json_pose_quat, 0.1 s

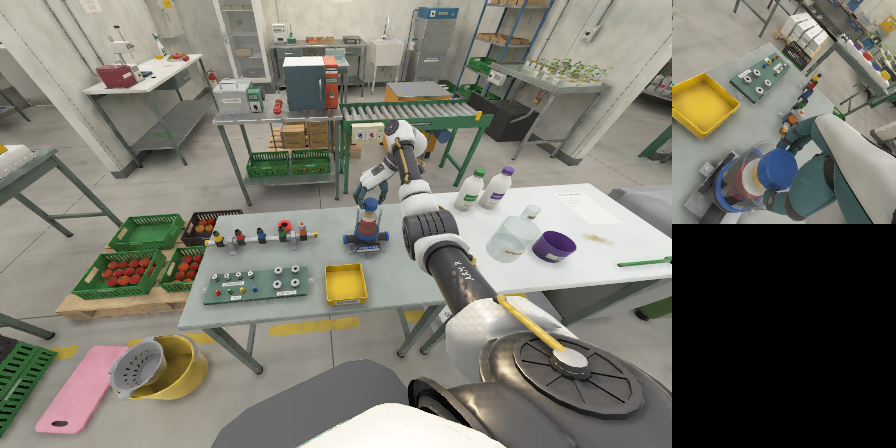R 561 -361 185, 0 0 -100, 16 99 0, 48, tips 16 15 124, 24 78 125, 6 77 125, -10 43 56, -22 41 51. Base. Head -22 46. Camera 68 -35 685, 64 -26 -72, -38 -93 0
{"arm": {"position": [0.561, -0.361, 0.185], "rotation": [0.001, 0.080, 0.997, -0.001], "gripper": 0.048, "thumb": [0.016, 0.015, 0.124], "index": [0.024, 0.078, 0.125], "middle": [0.006, 0.077, 0.125], "ring": [-0.010, 0.043, 0.056], "little": [-0.022, 0.041, 0.051]}, "base": [0.000, 0.000, 0.000], "head": [-0.385, 0.804]}

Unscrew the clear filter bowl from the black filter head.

{"arm": {"position": [0.559, -0.361, 0.184], "rotation": [0.000, 0.242, 0.970, -0.003], "gripper": 0.054, "thumb": [0.015, 0.012, 0.124], "index": [0.024, 0.081, 0.125], "middle": [0.006, 0.081, 0.125], "ring": [-0.010, 0.041, 0.062], "little": [-0.022, 0.040, 0.056]}}
